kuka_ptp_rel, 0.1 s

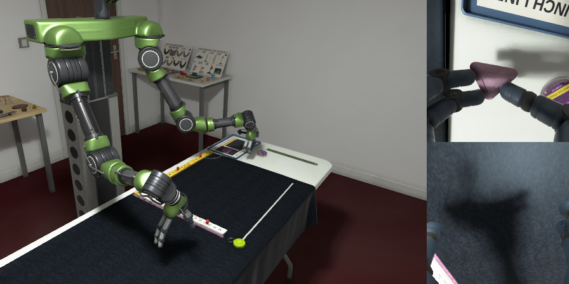R joints 9 28 76 41 -99 101, 644 -239 118, 0 0 -100, -21 -98 0, 126, tips 0 -75 145, 12 74 147, -12 74 147. L joints 45 21 76 -31 -72 -125, 439 654 50, 2 -1 -100, -12 99 -1, 19, tips 0 11 129, 12 -30 131, -12 -20 132. Torso joints 606. Base. Camera 1305 -982 903, -52 75 -40, 81 58 3

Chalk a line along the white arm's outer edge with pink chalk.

L: PTP_REL {A1 0.03, A2 0.28, A3 -1.84, A4 -0.43, A5 1.15, A6 1.12}
L: GRIP(4.2)
